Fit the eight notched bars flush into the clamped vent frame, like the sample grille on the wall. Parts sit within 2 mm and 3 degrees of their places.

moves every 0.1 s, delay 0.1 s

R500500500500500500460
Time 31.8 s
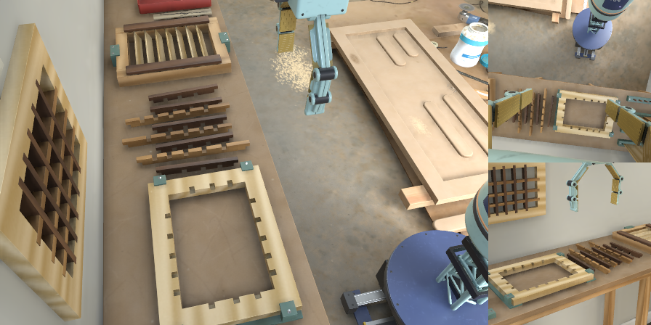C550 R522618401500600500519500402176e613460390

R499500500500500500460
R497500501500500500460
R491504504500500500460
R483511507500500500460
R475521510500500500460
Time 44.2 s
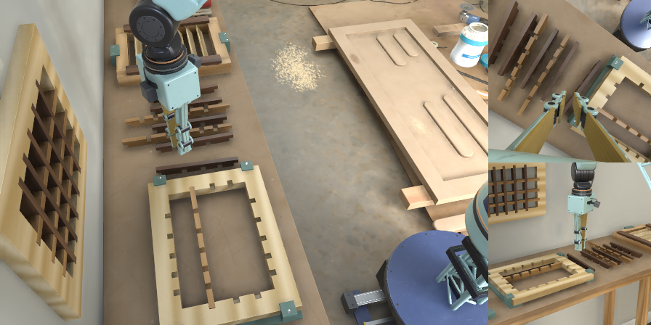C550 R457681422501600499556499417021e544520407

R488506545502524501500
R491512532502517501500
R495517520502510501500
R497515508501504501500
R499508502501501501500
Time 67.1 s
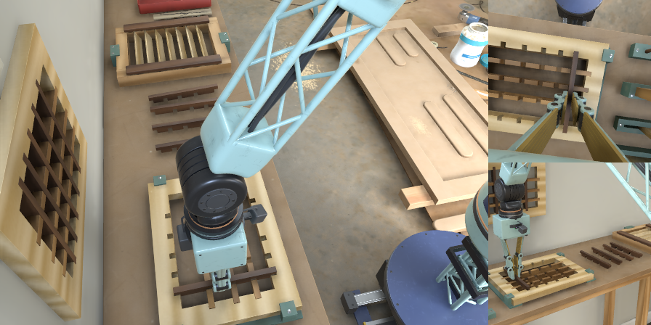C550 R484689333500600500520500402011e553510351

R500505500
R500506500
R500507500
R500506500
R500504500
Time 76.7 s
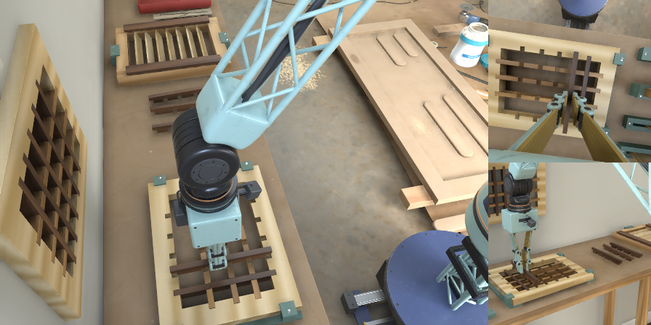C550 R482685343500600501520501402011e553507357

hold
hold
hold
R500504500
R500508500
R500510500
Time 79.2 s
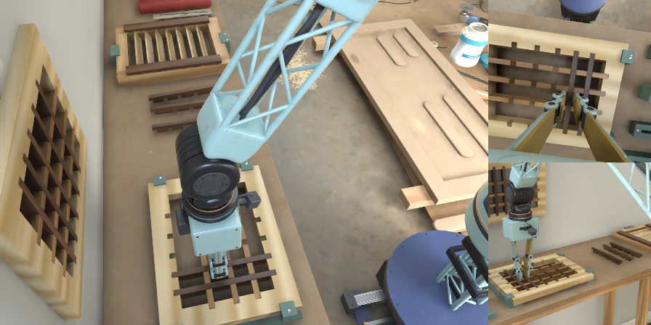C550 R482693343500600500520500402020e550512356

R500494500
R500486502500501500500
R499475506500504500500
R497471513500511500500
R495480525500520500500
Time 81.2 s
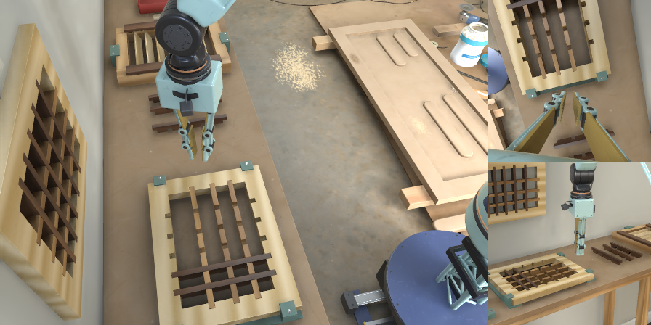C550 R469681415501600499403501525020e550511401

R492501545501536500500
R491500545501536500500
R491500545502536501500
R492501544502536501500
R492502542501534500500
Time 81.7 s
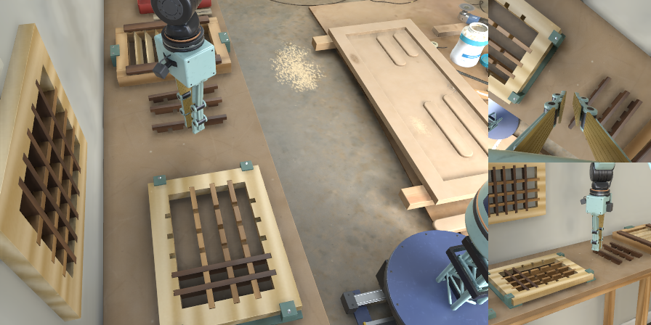C550 R464681440500600499441501581020e549517416

R493506538501530500500
R495514527501522501500
R497517516502513501500
R498514507502505501500
R500508501
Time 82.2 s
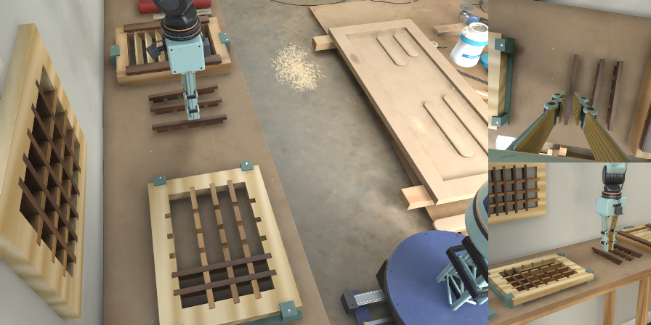C550 R462687455501600499480501598020e546525427

R500503500501500501500
hold
hold
hold
R500505499
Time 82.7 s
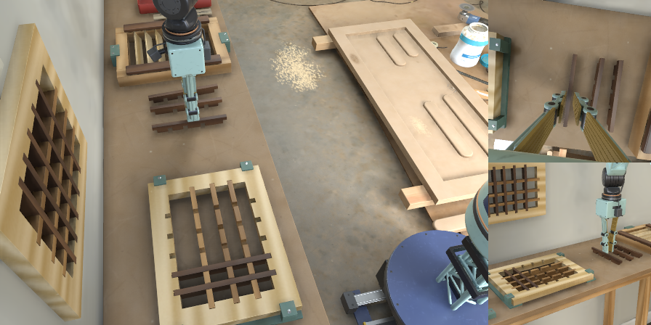C550 R462688455500600500480500598020e546526427

R500511499
R500515500
R500513500
R500509500
R500506500500500500480
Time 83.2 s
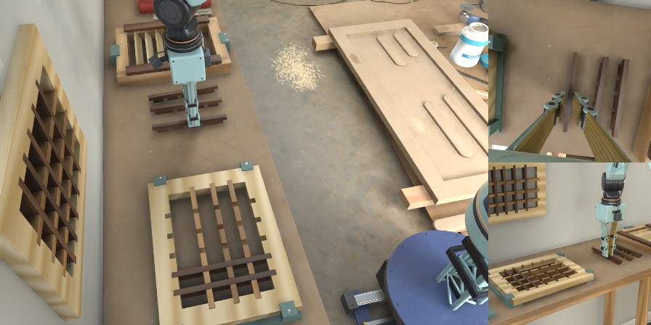C550 R462694455500600500480500598020e544529427

hold
hold
hold
R500499500
R500494500
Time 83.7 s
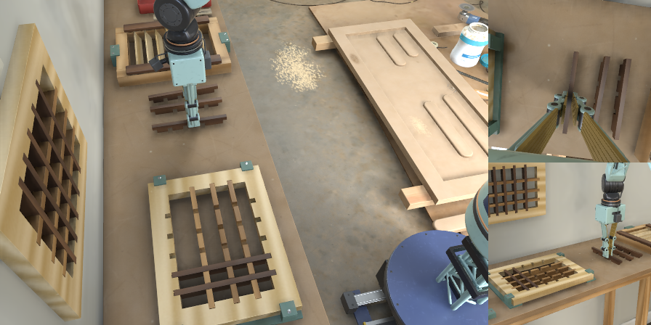C550 R462695455500600500480500598011e544530428

R500487500
R501473497500497500500
R502464492500493500500
R503465482500485499500
R505476472500476499500
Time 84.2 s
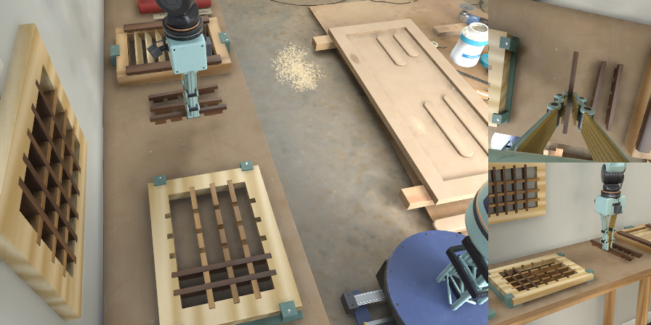C550 R462682453499600500472499596011e548522426

R506490464500469499500
R507496461500465499500
R508501459499463499500
R508500458499463499500
R507499458499464499500
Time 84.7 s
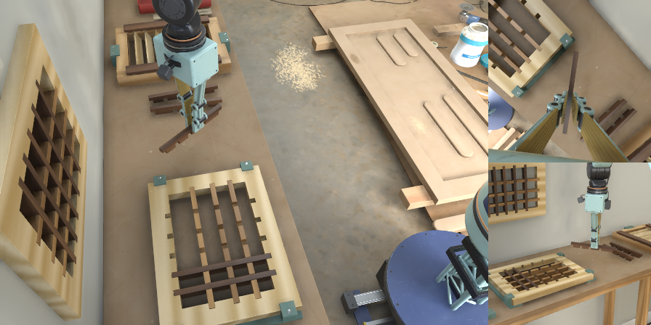C550 R466678433499600501421499561011e550513414

R508500459499464499500
R508501459499464499500
R508500459499464499500
R507499459499464499500
R507499459499463500500
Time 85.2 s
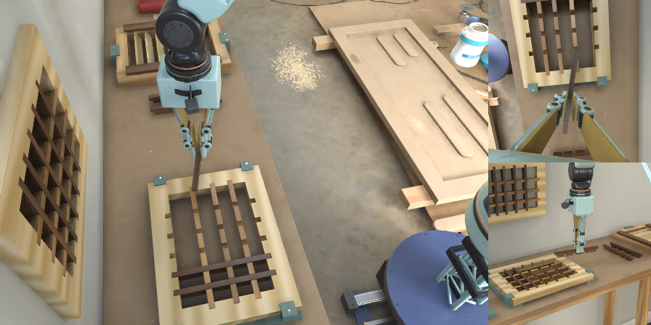C550 R470678410500600501400500497011e551509400

R508500458499463500500
R508500459499464499500
R507500459499464499500
R508500459499463499500
R508499459499463500500
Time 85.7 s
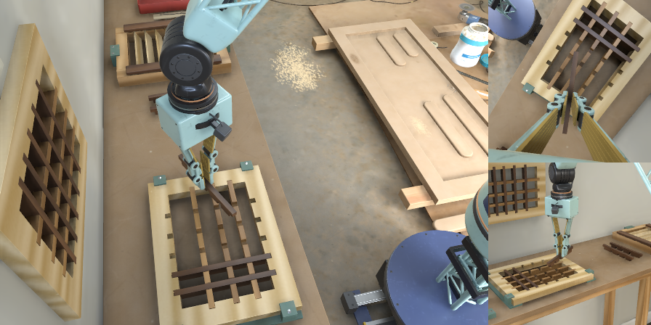C550 R474678387500600501426500433011e552506386

R507499459499464500500
R508500459499464499500
R508501459499464499500
R507502460499465499500
R506505463499468500500
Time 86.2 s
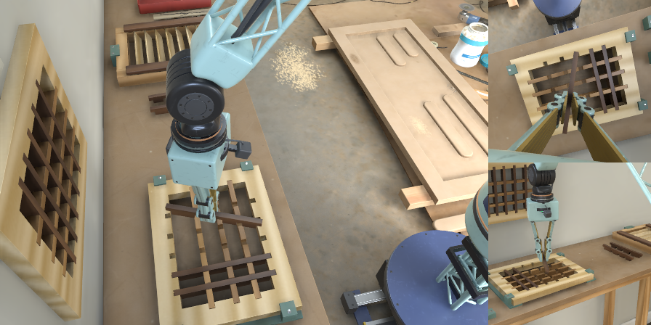C550 R478678365500600501486501401011e554504372

R505512472499475500500
R504518482499484500500
R502516492499492500500
R501510498
R500504500499500500500
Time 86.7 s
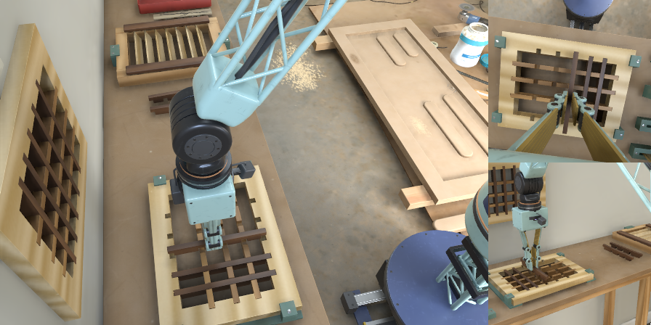C550 R480685354500600501521501402011e552507364

hold
hold
hold
R500504500
R501508500
R501510500
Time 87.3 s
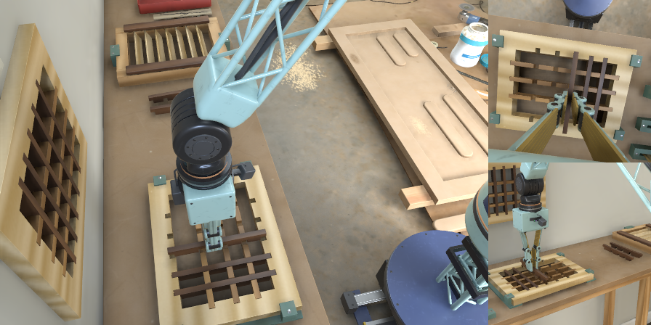C550 R480686354500600500520500402011e551508364

R501508500
R500506500
R500505500
R500505500
R500507500
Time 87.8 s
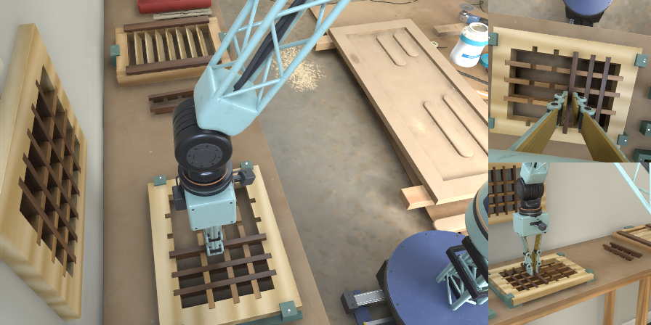C550 R480690354500600500520500402011e550511364

R500507500
R500506500
R500503500
hold
hold
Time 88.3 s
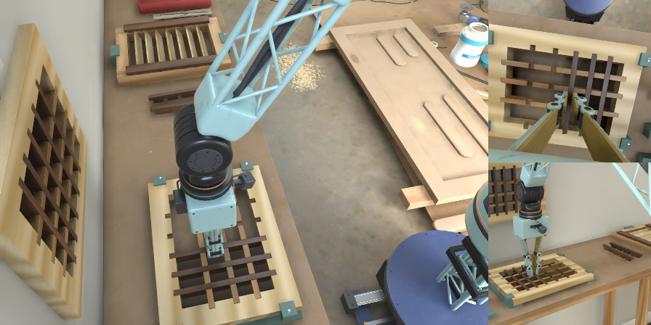C550 R480693354500600500520500402011e548513363

R500500500
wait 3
R500500500500500500510
R500500500500500500509
hold
hold
R500498500
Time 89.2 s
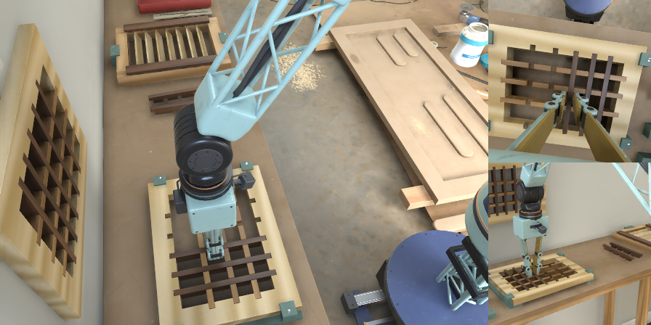C550 R480693354500600500520500402020e548513363

R500494500
R500486502
R499476506
R496472515
R493479528
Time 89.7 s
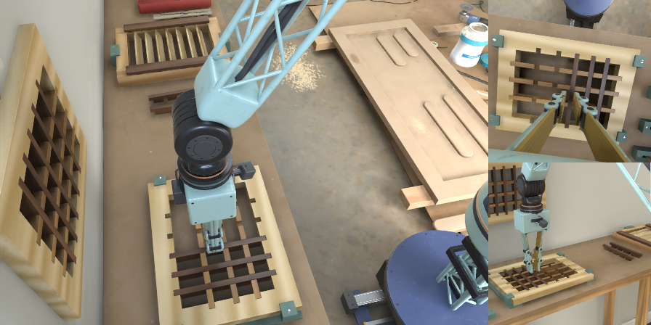C550 R479685356500600500520500402020e551509365

R490491540
R488498549
R487500552
R487500553
R488501553
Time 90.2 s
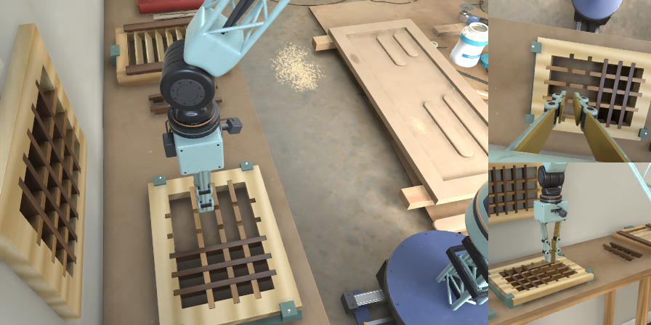C550 R474681379500600499520499402020e551507379

R487500554
R487501554
R487500553
R488500553
R488500553
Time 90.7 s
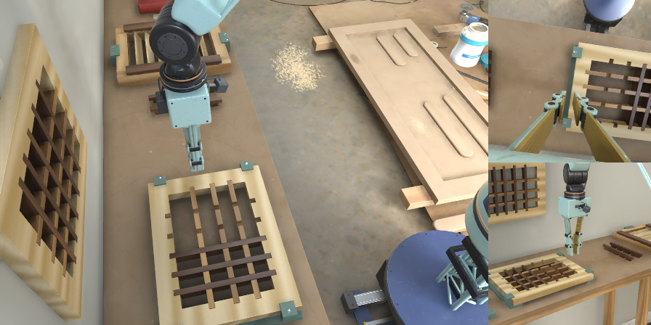C550 R467681409501600499520499402020e549512397

R487500553
R487500553
R487501553
R487501554
R487500553
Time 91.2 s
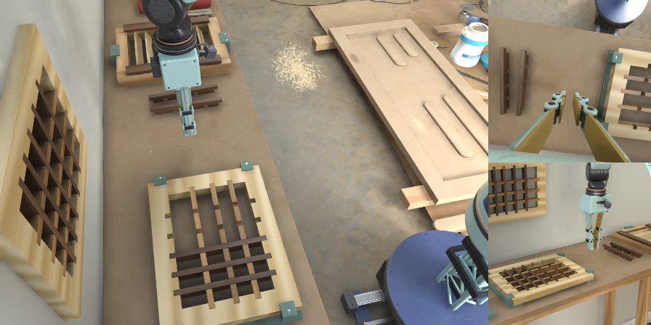C550 R460681438501600499520499402020e547519415

R488501553
R487501552
R488503550
R489507543
R493514530
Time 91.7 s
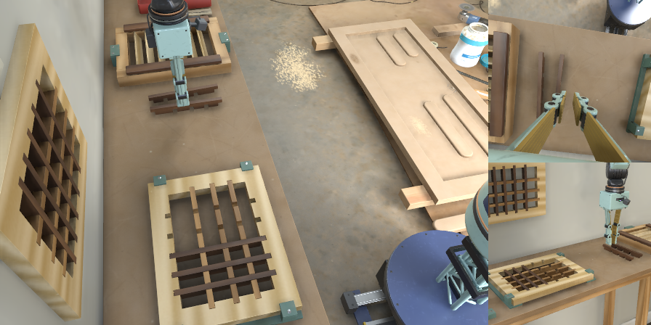C550 R454682466501600499520499402020e545529431

R495517518
R498514507
R499508501
hold
hold
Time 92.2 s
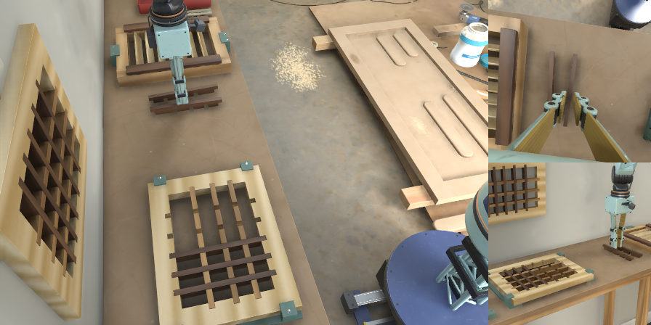C550 R453688473501600500520499402020e543537437

hold
hold
R500505500
R500510500
R500515500
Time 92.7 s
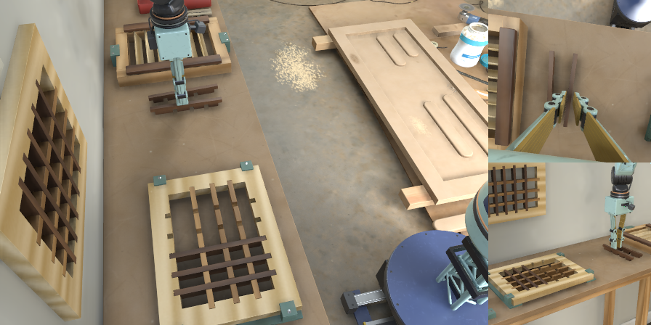C550 R453689473500600500520500402020e543537436

R500514500
R499510500
R499505500
hold
hold
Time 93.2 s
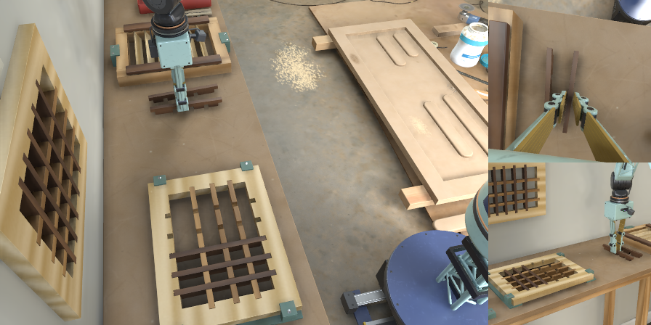C550 R452695473500600500520500402020e541541437

R501500500500500500480
hold
R500500500
hold
hold
hold
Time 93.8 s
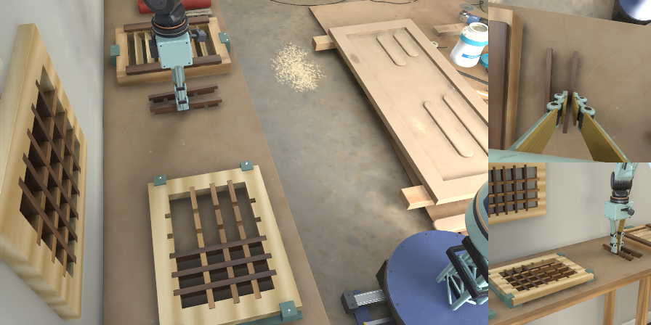C550 R452695473500600500520500402011e541541437

R500499500
R500494500
R500487499
R501474496
R502464491
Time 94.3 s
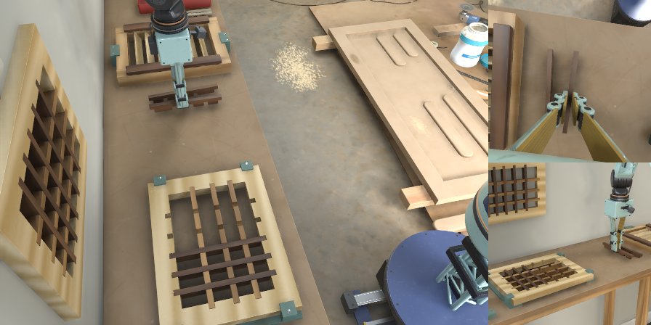C550 R452691472500600500520500402011e542539437

R506466479
R508476466
R511488455
R512495449
R513500446
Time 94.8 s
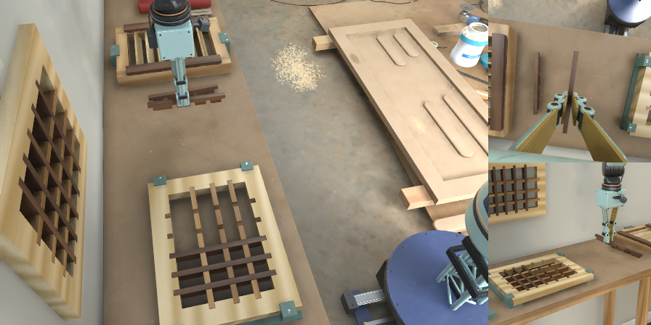C550 R456678456499600501520501402011e547524427

R513500446
R513500447
R512500447
R513500447
R513500447
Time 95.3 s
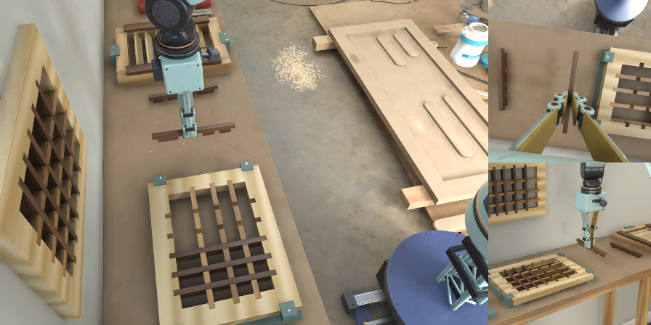C550 R463678426499600501520501402011e549514410

R513499447
R512500446
R512500447
R513500447
R513500447
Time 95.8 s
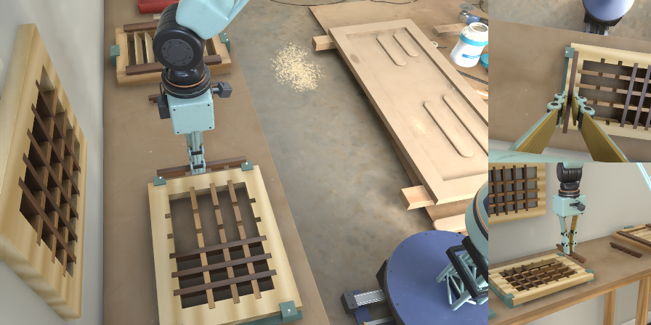C550 R470678397499600501520502402011e551508392

R513501446
R512502449
R511505453
R508512465
R505517478
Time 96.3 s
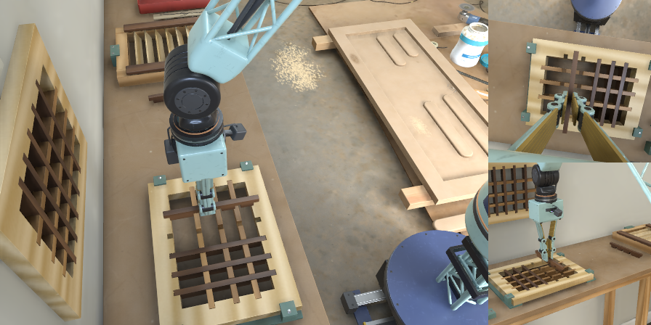C550 R476680370500600502520502402011e553505375

R502516490
R501510497
R500504500
hold
hold
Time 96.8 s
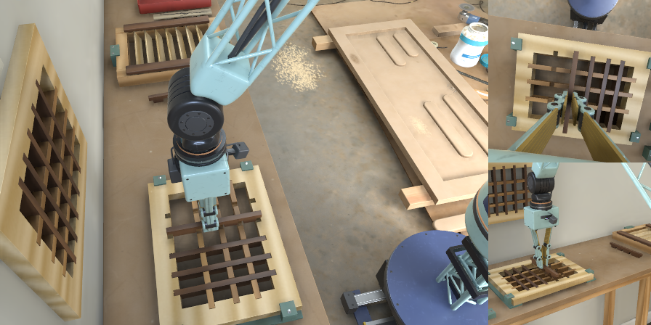C550 R477685366500600500520500402011e550509372

R499504500
R499509500
R499510500
R500508500
R500506500
R500506500
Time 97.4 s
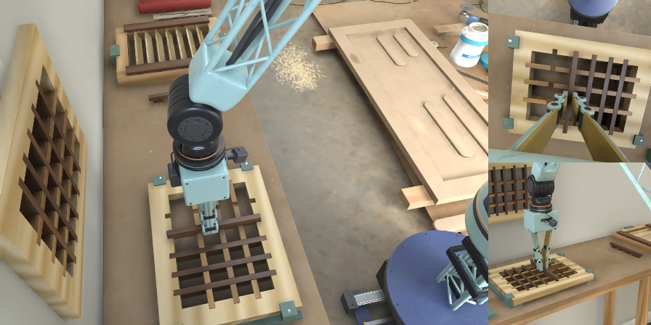C550 R477689366500600500520500402011e549511371

R500506500
R500506500
R500507500
R500506500
hold
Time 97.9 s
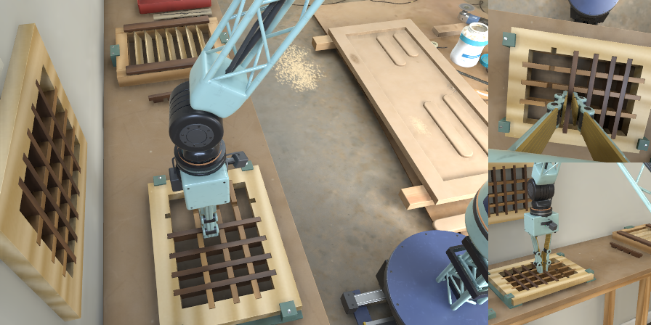C550 R477692366500600500520500402011e547513371

hold
R500500500
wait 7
R500500500500500500510
R500500500500500500509
hold
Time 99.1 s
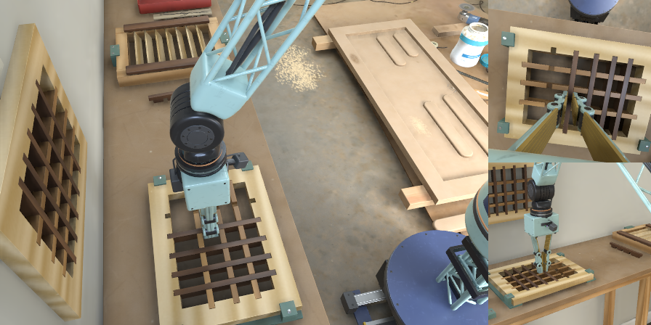C550 R477693366500600500520500402011e547513371

hold
R500499500
R500495500
R500488501
R499477506
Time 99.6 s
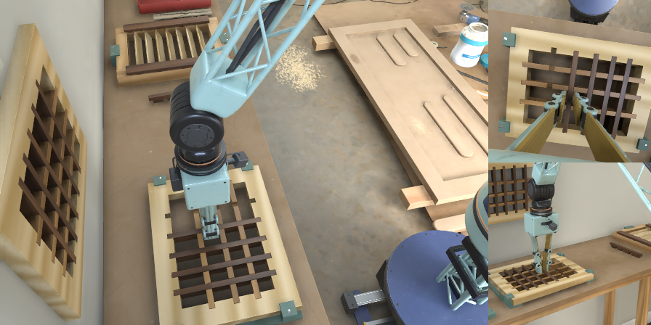C550 R477691366500600500520500402020e547513371

R498471513
R495477527
R492489540500499500500
R490498549
R490500553
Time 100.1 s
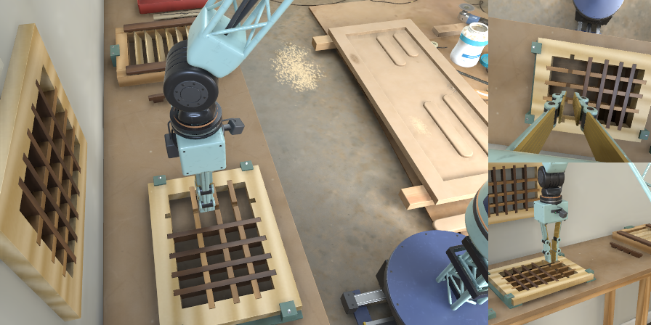C550 R474681379500600500521500402020e552506379

R490501555500499500500
R490501555
R490500554501499500500
R489500554
R489500555
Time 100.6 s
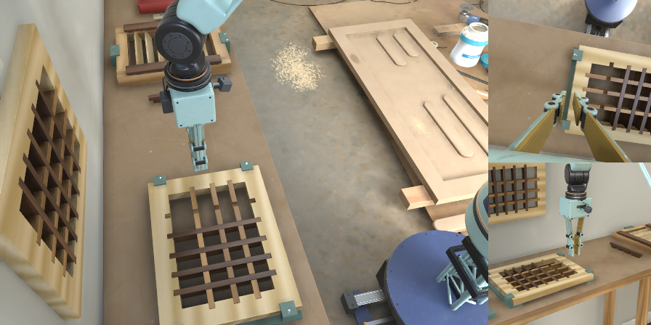C550 R469681409501600499523498403020e550510398

R490500555
R490500554502499501500
R489501554
R489501554
R489501555501499500500
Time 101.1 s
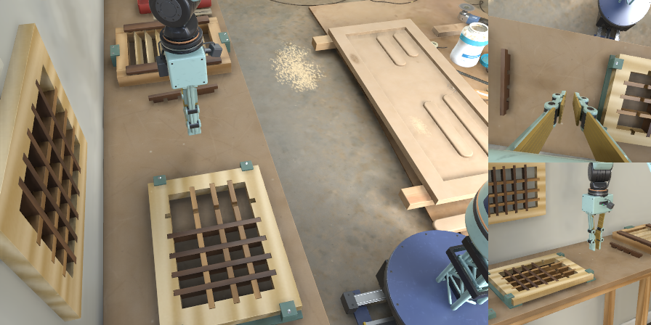C550 R464681439501600499524499403020e548517415

R490500554
R490501555502499501500
R489500554
R489500554
R490503552501499501500
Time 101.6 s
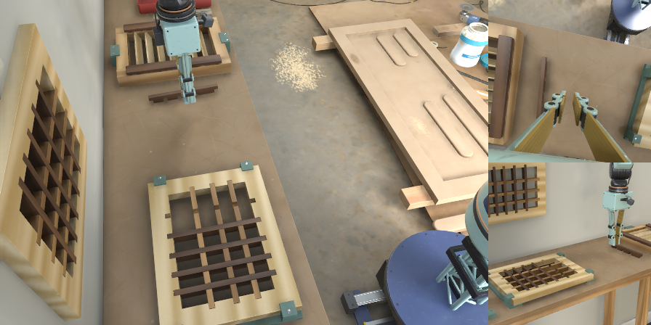C550 R458681469501600499525499403020e547527432

R491506546
R493512535
R496517522
R497515509
R498510502
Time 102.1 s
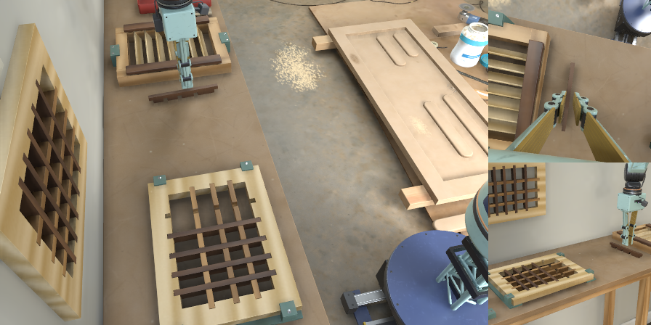C550 R455686488501600498526498403020e545540446

hold
hold
hold
hold
R500505500
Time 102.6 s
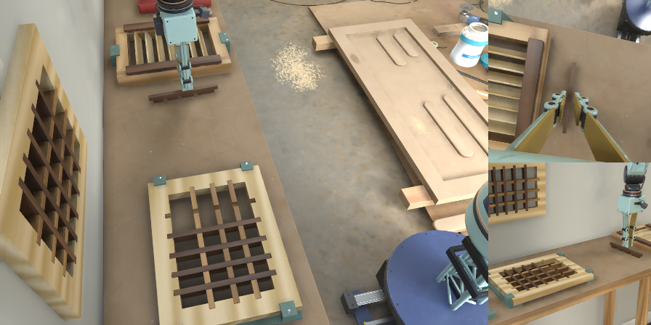C550 R455688488500600500526500403020e545541446

R500510500
R500515500
R500514499
R500510500
R500505500500500500480
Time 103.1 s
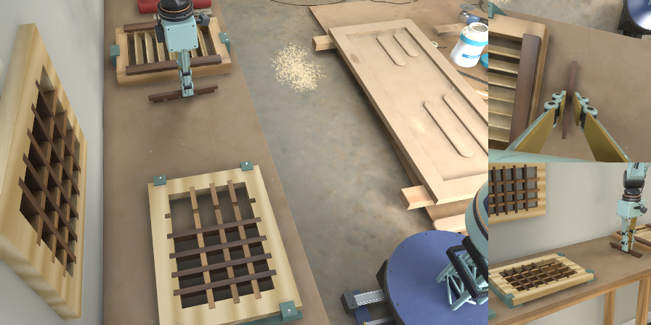C550 R455694488500600500526500403020e544544446

hold
hold
hold
hold
hold
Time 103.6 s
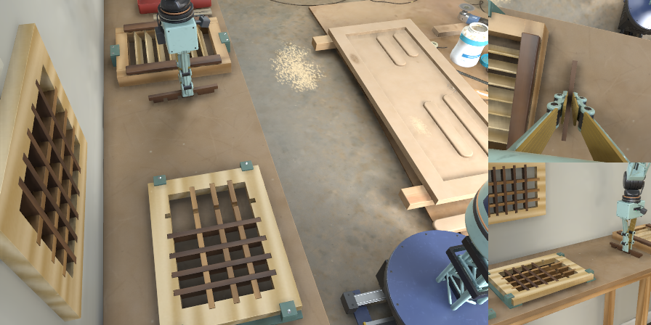C550 R455695488500600500526500403011e543545446

R500499500
R500495500
R500488500
R500475498500502500500
R501466494500505500500
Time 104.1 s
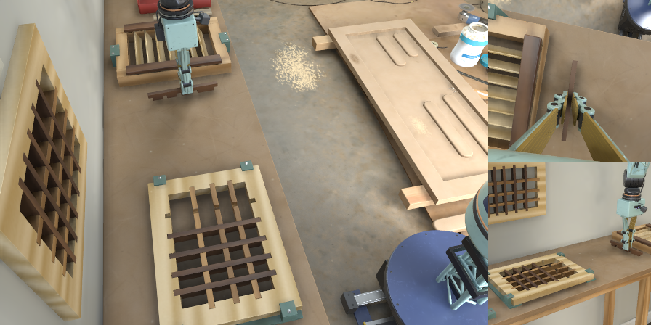C550 R455691488500600500526500403011e544543446

R504466484500513500500
R505474474500521499500
R506486466500528499500
R507496461499532498500
R508500458499534499500
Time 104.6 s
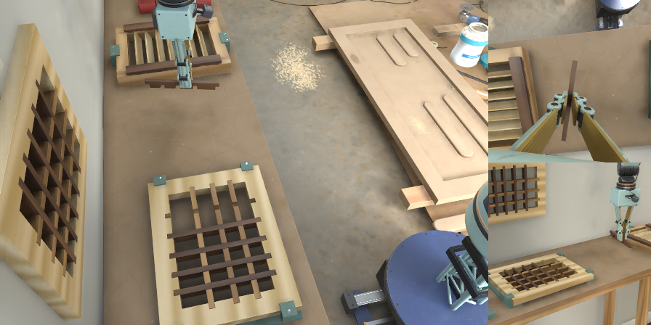C550 R457678475499600501489501401011e548529438

R508500458499535499500
R508499458499535500500
R508500459499535499500
R508500459499535499500
R508500459499535499500
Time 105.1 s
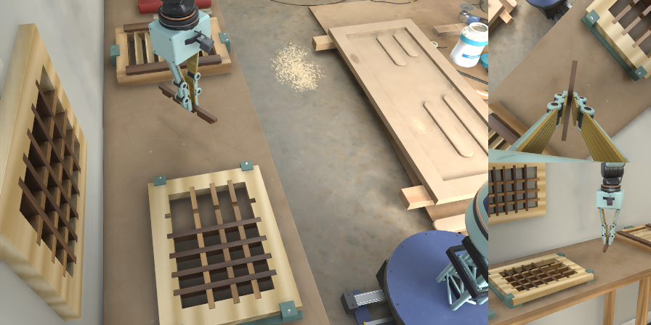C550 R461678453499600501430500429011e549520425

R508500459499535499500
R508499459498535500500
R508499459499534500500
R508500458499535500500
R507499458499535499500
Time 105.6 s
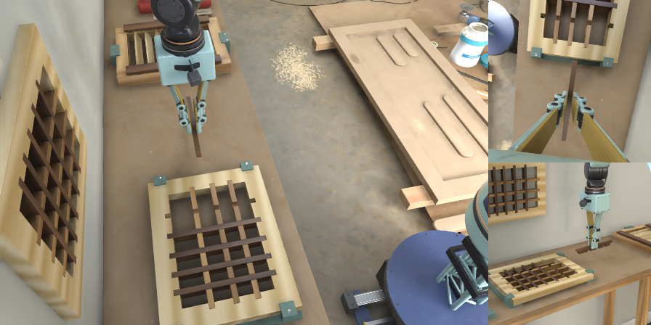C550 R465678430499600501401499487011e550513412

R508500459499535499500
R508501459498535500500
R508500459499534500500
R508499459499535500500
R507499458499535499500
